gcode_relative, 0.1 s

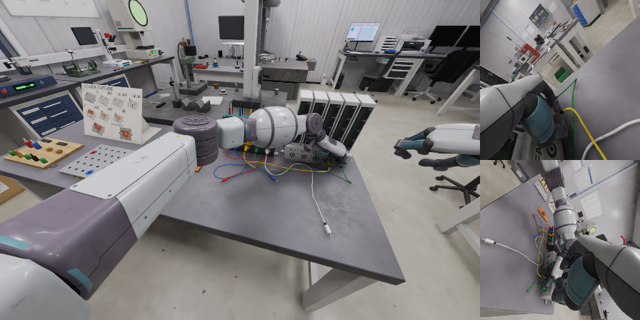R 656 -339 256, 53 1 -85, 26 95 18, 10, tips 25 37 134, 26 80 135, 9 54 93. L 863 -234 26, 19 -15 -97, 1 99 -15, 0, tips 26 -44 133, 28 -71 135, 9 -56 79. Base. Camera 216 22 535, 73 20 -65, 26 -96 0

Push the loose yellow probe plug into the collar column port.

T1 G91 G1 X0.0 Y0.0 Z0.0 A0.0 B0.0 C0.0 S9.6
T2 G91 G1 X0.0 Y0.0 Z0.0 A0.0 B0.0 C0.0 S0.1
